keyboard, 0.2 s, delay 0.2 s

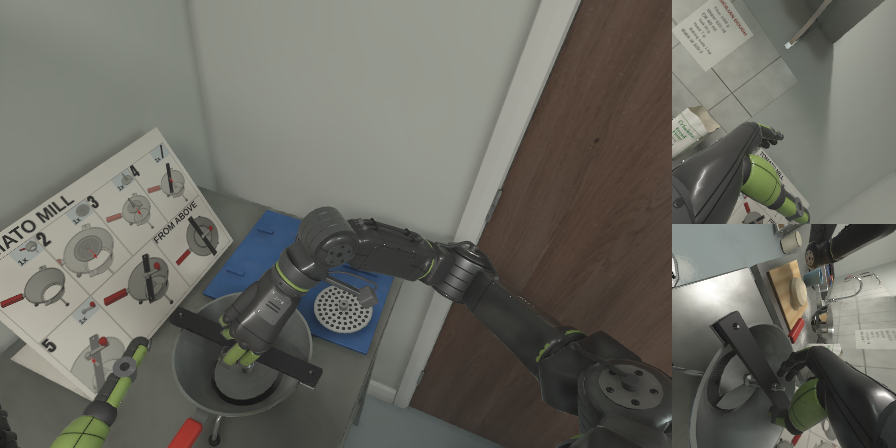R -104 576 353, -48 83 29, -38 11 -92, 42, tips 15 18 124, 25 74 125, 6 77 125, -10 42 59, -22 41 53. L -198 314 170, -13 -12 98, 98 10 15, 96, tips 15 12 123, 21 -106 124, 4 -106 125, -13 -107 122, -28 -104 102. Camera 727, 5 68 73, 100 -7 0

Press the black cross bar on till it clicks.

R> ring 0 1 1 little 0 0 2
